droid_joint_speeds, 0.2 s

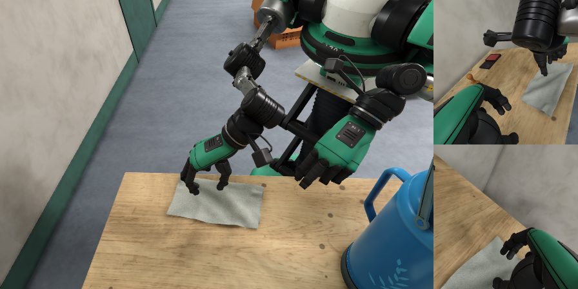R joints 70 -8 -51 65 3 -102 80, 622 44 965, 11 4 -99, 81 -58 7, 39, tips 15 20 124, 24 74 125, 6 73 125, -10 40 66, -21 39 59. L joints 68 71 -52 134 55 -76 70, 467 190 1023, 12 -19 -97, -99 -12 -10, 38, tips 15 -21 124, 24 -73 125, 6 -74 125, -10 -40 66, -21 -39 59. Torso joints 246. Camera 799 320 1464, -41 -53 -74, -75 65 -5

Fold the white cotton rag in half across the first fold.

[0.61, -0.60, -0.24, -1.49, 0.47, -0.06, 0.64, 0.60, 0.000, 0.000, 0.000, 0.000, 0.000, 0.000, 0.000, 0.000, 0.000, 0.000, 0.000, 0.000, 0.000, 0.000, 0.000, -0.03, 0.05, -0.01, 0.04, -0.04, 0.04, 0.03, 0.60, 0.000, 0.000, 0.000, 0.000, 0.000, 0.000, 0.000, 0.000, 0.000, 0.000, 0.000, 0.000, 0.000, 0.000, 0.000, 0.005]
